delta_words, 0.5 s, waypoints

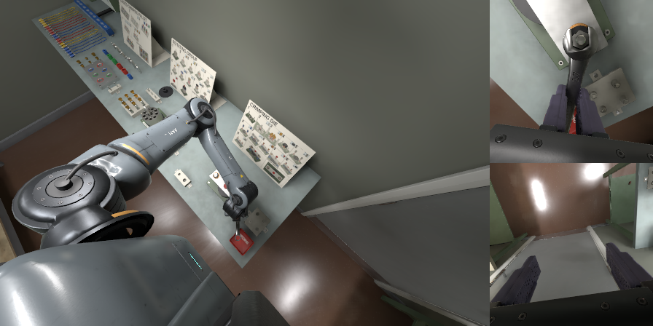R 495 319 -273, 0 100 0, -71 0 71, 94. L -35 811 65, 0 100 0, 100 0 2, 18. Base. Head 45 69. Camera 930, 0 93 36, 100 0 0

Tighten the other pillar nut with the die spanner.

R right 0 L left 41 up 1 away 10 cw 34 close 10 B500500500 E499500
